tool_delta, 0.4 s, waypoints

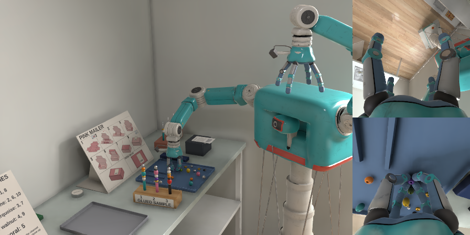R -42 876 1835, 1 100 0, 80 -1 60, 10, tips 0 -12 122, 12 0 123, 0 12 123, -12 0 123. L 377 314 1231, -1 100 0, -75 -1 67, 126, tips 0 73 123, 73 0 123, 0 -73 123, -73 0 123. Base. Camera 1713, -1 31 95, 100 4 0

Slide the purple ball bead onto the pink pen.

R501500480500500500490t500509495i485500492m500486492r514500492 L500500500 B500500500
